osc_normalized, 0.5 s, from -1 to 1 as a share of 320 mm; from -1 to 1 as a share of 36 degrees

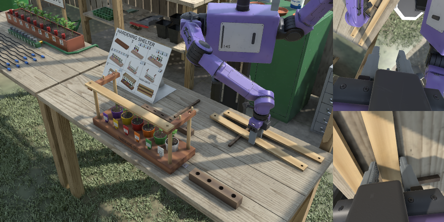R 481 86 23, -3 -3 -100, 79 -62 -1, 44. L 311 99 563, 0 0 -100, -99 17 0, 36. Base. Camera 1683 -158 1008, -81 -10 -58, -12 99 -1

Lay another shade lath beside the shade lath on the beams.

[-0.005, -0.037, 0.101, 0.000, 0.000, 0.000, 0.38, 0.000, 0.000, 0.000, 0.000, 0.000, 0.000, 0.24, 0.000, 0.000, 0.000]
